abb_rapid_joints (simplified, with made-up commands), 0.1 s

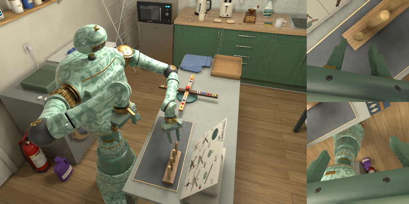R joints 119 48 -93 113 -110 123 -157, 370 -225 442, 0 0 -100, 0 -100 0, 110. L joints 65 31 -87 100 72 -75 57, 469 58 139, 33 -24 -92, -61 -79 -1, 40. Torso joints 468. Base. Camera 809 -682 1127, -41 64 -65, 86 52 -3
T_ROB_R: MoveAbsJ [118.9,48.2,-93.0,113.1,-109.6,123.1,-156.6], v10, fine, tool0;
T_ROB_R: g_MoveTo 110.0;
T_ROB_L: MoveAbsJ [65.2,31.4,-86.6,100.5,72.4,-75.1,57.2], v10, fine, tool0;
T_ROB_L: g_MoveTo 40.2;
Set_torso [467.8];
Set_base [0.0,0.0,0.0];

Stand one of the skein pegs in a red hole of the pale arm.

T_ROB_L: MoveAbsJ [62.7,28.1,-86.9,93.5,69.5,-70.8,53.3], v300, fine, tool0;
Set_base [0.0,0.1,0.0];
